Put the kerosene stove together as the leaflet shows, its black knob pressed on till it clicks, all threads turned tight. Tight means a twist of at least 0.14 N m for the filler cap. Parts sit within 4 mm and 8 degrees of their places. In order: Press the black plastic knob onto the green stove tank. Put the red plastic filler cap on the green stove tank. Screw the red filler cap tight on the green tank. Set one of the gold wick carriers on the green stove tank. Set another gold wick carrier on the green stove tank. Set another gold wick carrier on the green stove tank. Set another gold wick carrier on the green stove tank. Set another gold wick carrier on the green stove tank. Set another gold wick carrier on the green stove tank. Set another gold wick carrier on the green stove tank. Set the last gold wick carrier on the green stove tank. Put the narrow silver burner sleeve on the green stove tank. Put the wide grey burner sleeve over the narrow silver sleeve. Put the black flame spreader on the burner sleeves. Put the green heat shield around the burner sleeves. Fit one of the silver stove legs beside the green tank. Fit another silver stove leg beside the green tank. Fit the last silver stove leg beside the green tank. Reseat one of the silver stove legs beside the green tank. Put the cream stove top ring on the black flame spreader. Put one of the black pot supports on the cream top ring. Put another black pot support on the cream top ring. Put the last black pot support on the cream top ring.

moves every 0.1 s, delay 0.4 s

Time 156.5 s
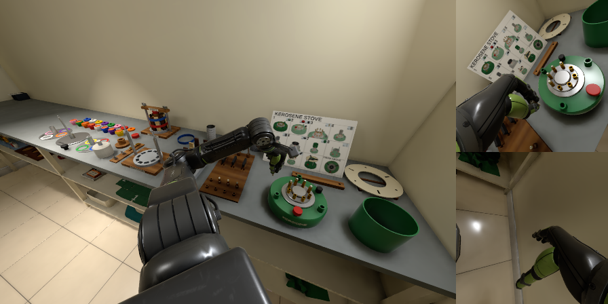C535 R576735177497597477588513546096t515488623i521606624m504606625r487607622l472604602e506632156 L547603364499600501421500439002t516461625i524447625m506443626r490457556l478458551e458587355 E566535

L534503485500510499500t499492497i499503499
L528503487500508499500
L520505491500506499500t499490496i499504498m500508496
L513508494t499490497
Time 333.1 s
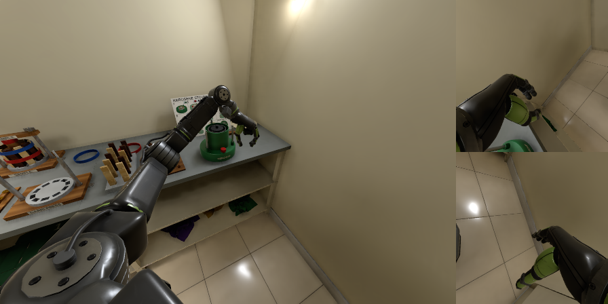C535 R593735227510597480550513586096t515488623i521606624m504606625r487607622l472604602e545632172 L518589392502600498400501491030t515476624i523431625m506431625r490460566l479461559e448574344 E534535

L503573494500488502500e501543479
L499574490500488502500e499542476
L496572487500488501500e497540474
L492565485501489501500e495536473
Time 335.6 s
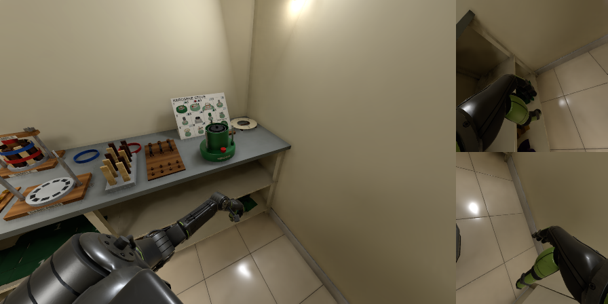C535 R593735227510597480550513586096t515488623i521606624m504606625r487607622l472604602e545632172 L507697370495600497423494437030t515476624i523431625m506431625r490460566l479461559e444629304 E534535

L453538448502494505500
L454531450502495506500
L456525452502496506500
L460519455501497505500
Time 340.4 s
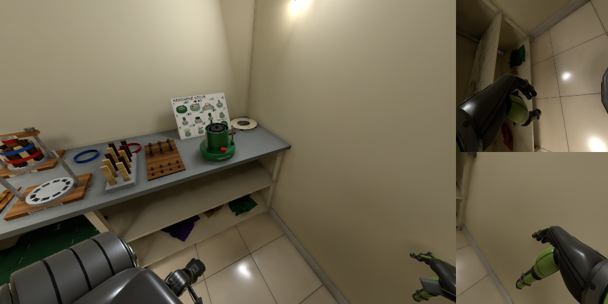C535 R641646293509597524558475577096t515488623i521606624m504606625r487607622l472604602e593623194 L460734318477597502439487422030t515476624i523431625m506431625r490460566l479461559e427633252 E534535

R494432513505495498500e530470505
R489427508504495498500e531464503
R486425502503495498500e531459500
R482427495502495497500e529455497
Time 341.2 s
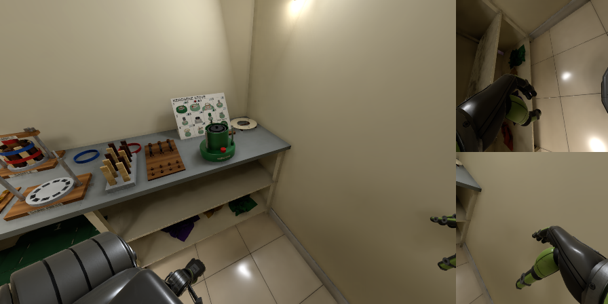C535 R637605301511593535549465580096t515488623i521606624m504606625r487607622l472604602e612603197 L459734318477597502439487422030t515476624i523431625m506431625r490460566l479461559e426633252 E534535

R486471478497501499500e505471487
R489480482498501499500e503477486
R492487486498501499500e501485491
R495493492e500492495
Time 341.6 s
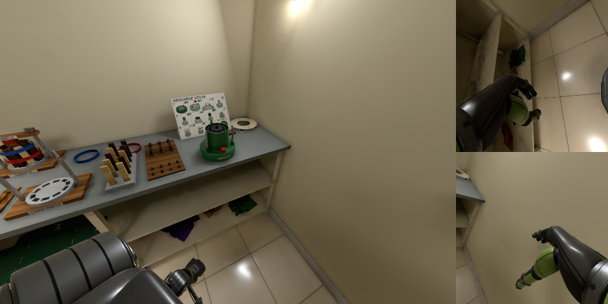C535 R629580294514593534545463581096t515488623i521606624m504606625r487607622l472604602e620584193 L460734318477597502439487422030t515476624i523431625m506431625r490460566l479461559e426633252 E534535

R498497498
hold
hold
hold
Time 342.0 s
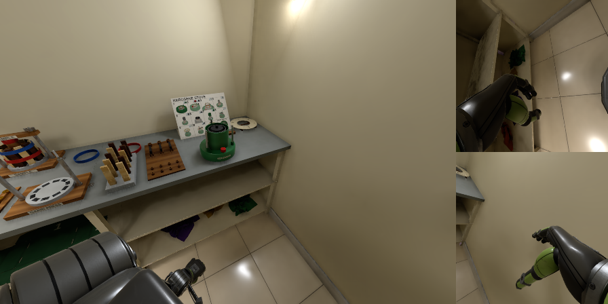C535 R625571285517594530546465582096t515488623i521606624m504606625r487607622l472604602e622574187 L460734318477597502439487422030t515476624i523431625m506431625r490460566l479461559e427633252 E534535

hold
hold
hold
R499498501
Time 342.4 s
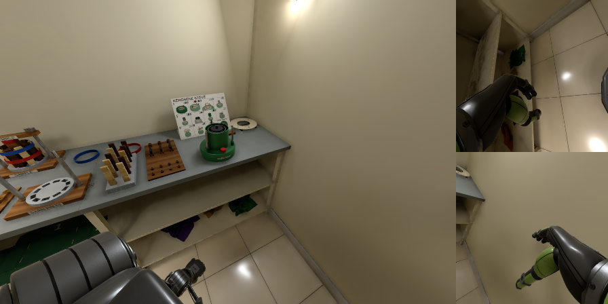C535 R624570284517594530546466582096t515488623i521606624m504606625r487607622l472604602e622573186 L460734318477597502439487422030t515476624i523431625m506431625r490460566l479461559e427633252 E534535

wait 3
E491500
E468500
E435500
E402500
E377500
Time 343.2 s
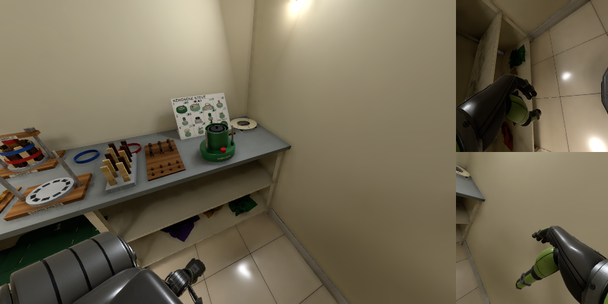C535 R624570285517594530546466582096t515488623i521606624m504606625r487607622l472604602e622573187 L460734318477597502439487422030t515476624i523431625m506431625r490460566l479461559e427633252 E534535

E365500
E366500
E383500
R499499499 E413500
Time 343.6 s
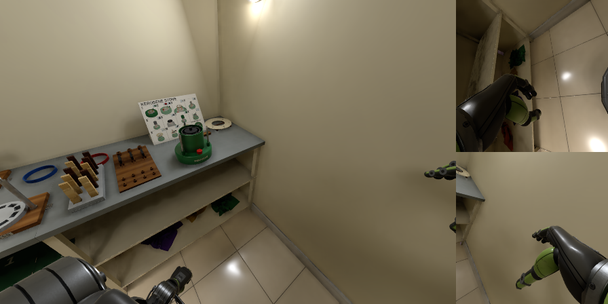C535 R609570312509594533526466590096t515488623i521606624m504606625r487607622l472604602e629573216 L441734307478597497458487410030t515476624i523431625m506431625r490460566l479461559e424633236 E521535

E449500
hold
hold
hold
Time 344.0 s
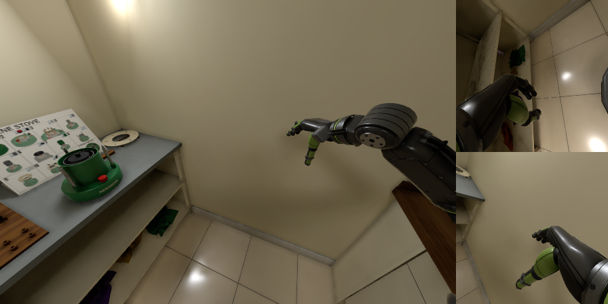C535 R548570359490594533473466590096t515488623i521606624m504606625r487607622l472604602e616573289 L409734264483597485513487402030t515476624i523431625m506431625r490460566l479461559e433633195 E488535

hold
hold
hold
hold
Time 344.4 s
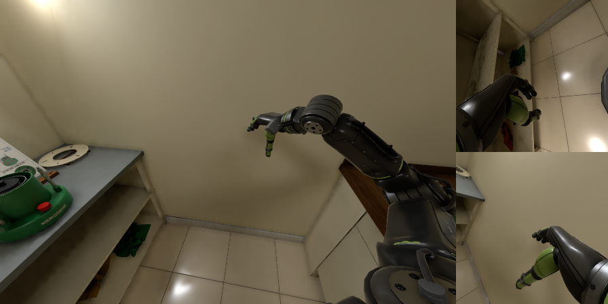C535 R525570366485594531458466584096t515488623i521606624m504606625r487607622l472604602e604573309 L405734249486597482530487405030t515476624i523431625m506431625r490460566l479461559e440633184 E478535

B503500505
B508500512
B514500520
B520500528
B525500535
L499500501 B530501542
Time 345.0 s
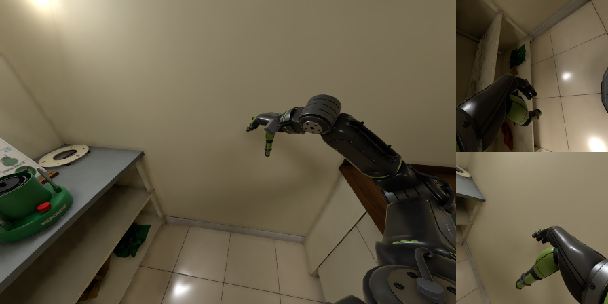C535 R524570366484594531458465584096t515488623i521606624m504606625r487607622l472604602e604573309 L404734249486597483530488406030t515476624i523431625m506431625r490460566l479461559e440633185 E478535

B535501549
B539501556
B542502561
R498500501 B546502566
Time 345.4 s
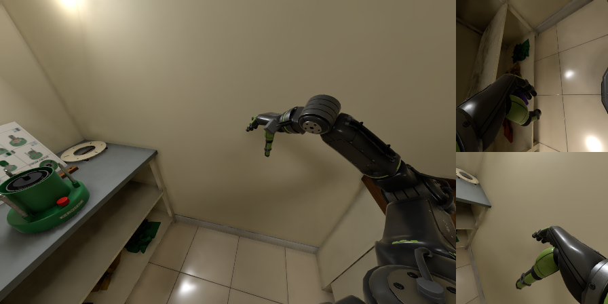C535 R524570366484594531458466584096t515488623i521606624m504606625r487607622l472604602e606573307 L404734249486597482530487406030t515476624i523431625m506431625r490460566l479461559e440633184 E478535

B550503571
B551503574
B553503577
B556503580
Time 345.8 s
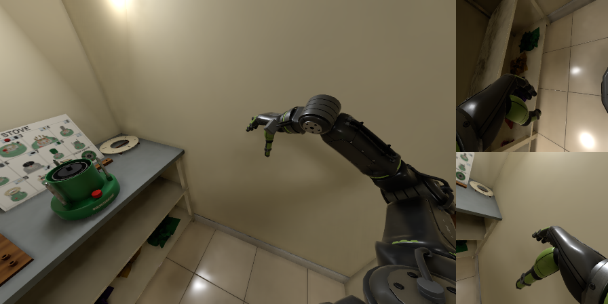C535 R524570366484594531458466584096t515488623i521606624m504606625r487607622l472604602e604573310 L404734248486597482530487406030t515476624i523431625m506431625r490460566l479461559e440633184 E478535

B557503581
B557504582
B556504581
B557503581
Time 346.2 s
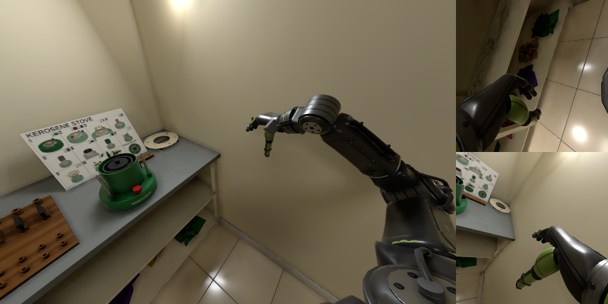C535 R524570366484594531458466584096t515488623i521606624m504606625r487607622l472604602e603573310 L404734248486597482530487406030t515476624i523431625m506431625r490460566l479461559e440633184 E478535

B556503581
B553503577
B552503574
B549502569
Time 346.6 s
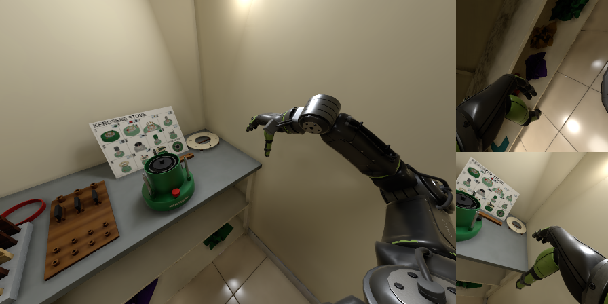C535 R524570366484594531458466584096t515488623i521606624m504606625r487607622l472604602e607573303 L404734248486597482530487406030t515476624i523431625m506431625r490460566l479461559e440633183 E478535

B546502566
B542502562
B538502555
B535501549
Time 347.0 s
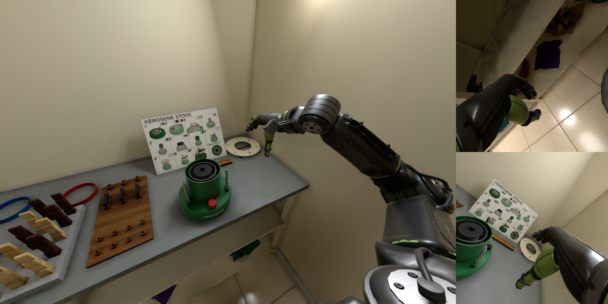C535 R524570366484594530458466584096t515488623i521606624m504606625r487607622l472604602e607573304 L404734248486597482530487406030t515476624i523431625m506431625r490460566l479461559e440633182 E478535

B529501541
B524501535
B519500528
B514500520
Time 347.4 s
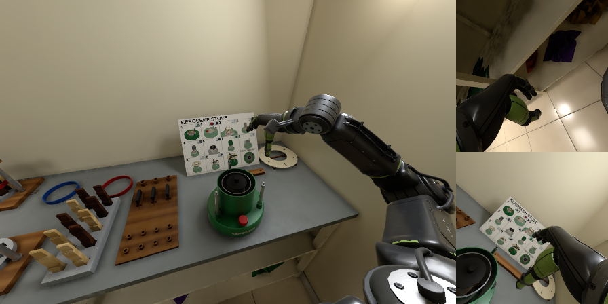C535 R524570365484594530458466584096t515488623i521606624m504606625r487607622l472604602e604573309 L404734248486597482530487406030t515476624i523431625m506431625r490460566l479461559e440633183 E478535

B508500512
hold
hold
R502499499t500501500i500499500m500499500r500499500l500499500 B500500500
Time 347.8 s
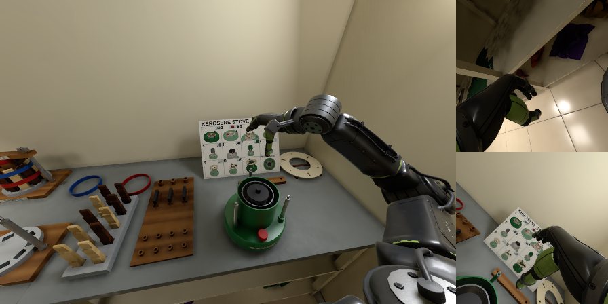C535 R524570365485594531458466584096t515488623i521606624m504606625r487607622l472604602e606573307 L405734248486597482530487406030t515476624i523431625m506431625r490460566l479461559e441633183 E478535

R513503508498503499500t500512501i500488501m500488500r500488500l500491505
R527507519496506499500t500512501i500486501
R540509527495509498500t500514501i500487500m500488500r500489500
R550510531495511498500t500511500i500495500m500489500r500489500l501490503
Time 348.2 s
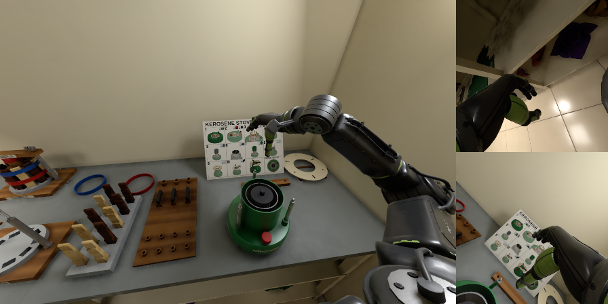C535 R524570366484594531458466584096t515488623i521606624m504606625r487607622l472604602e604573309 L405734248486597482530487406030t515476624i523431625m506431625r490460566l479461559e441633184 E478535

R555508534494512498500t500515501i500494501m500496500r500493500l501494502
R556506535494512498500t500504500i500496500m500496500r500497500
R556503536494512498500t501513499i500492500m500496500r500498500l499500500
R556503536494512498500t502529494i500484498m500490499
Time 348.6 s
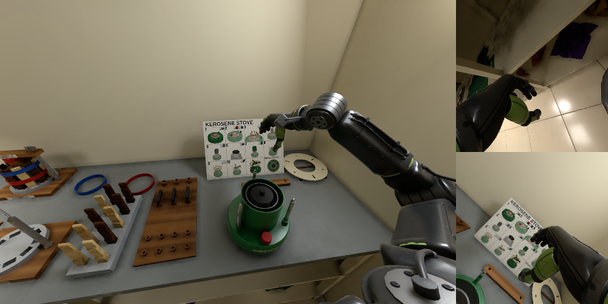C535 R538574374490596526466472590074t515503625i521590625m504593625r488593622l472595607e608571305 L405734248486597482530487406030t515476624i523431625m506431625r490460566l479461559e441633184 E478535

R552512533494511498500t500496500i500501500m500498500l499501500
R547522530494511498500l500501499
R543534528495510499500
R539545525496509499500l500502499
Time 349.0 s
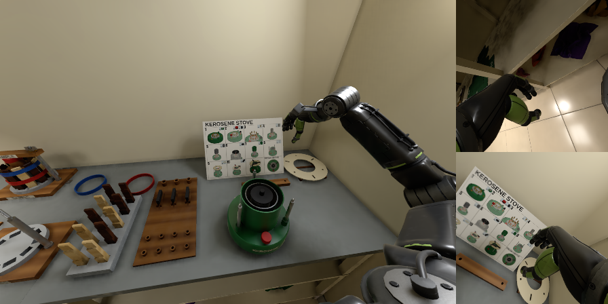C535 R564577390495598518482482597052t516517624i521582626m504586625r488587622l473586610e610569303 L404734248486597482530487406030t515476624i523431625m506431625r490460566l479461559e440633184 E478535

R534553522496507499500m500501500
R530556519497507499500
R525557517498506499500
R522555515498505499500
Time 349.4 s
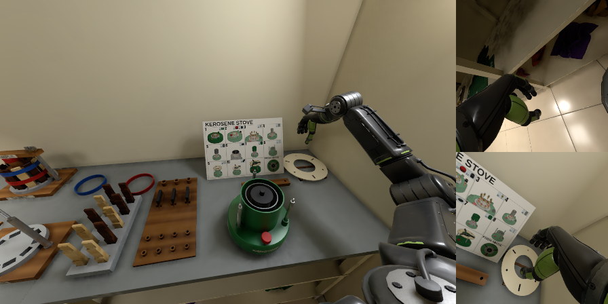C535 R584589402498600509497491600060t515510625i521585626m504585625r488586622l473586610e607572307 L404734248486597482530487406030t515476624i523431625m506431625r490460566l479461559e440633184 E478535

R519549513498504499500
R516541511498504499500
R512533509499503499500
R508527507499502499500
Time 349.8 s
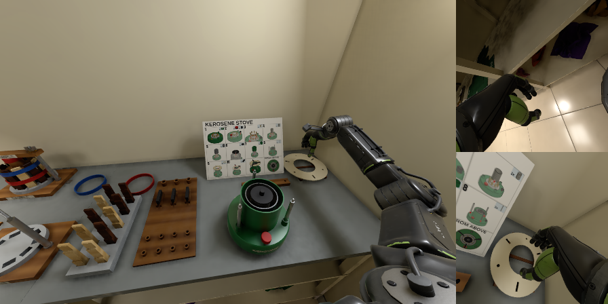C535 R596610409499600504506496600061t515509625i521585626m504585625r488586622l473588609e603578309 L404734248486597482530487406030t515476624i523431625m506431625r490460566l479461559e440633184 E478535

R505522504
R502517501500501500500
R501510500
R500503500
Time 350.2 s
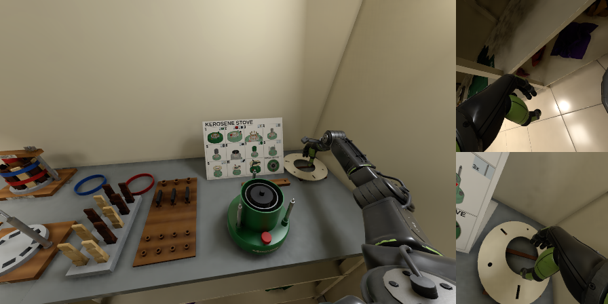C535 R605631415500600500512500599061t515509625i521585626m504585625r488586622l473588609e595583315 L404734248486597482530487406030t515476624i523431625m506431625r490460566l479461559e440633184 E478535

R499499499
hold
hold
hold
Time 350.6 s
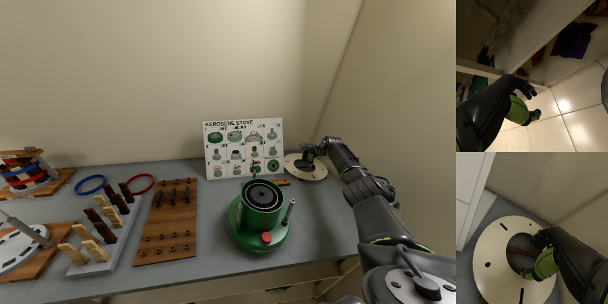C535 R606638416499600500513500599061t515509625i521585626m504585625r488586622l473588609e590584318 L404734248486597482530487406030t515476624i523431625m506431625r490460566l479461559e440633184 E478535

hold
hold
hold
R500498498
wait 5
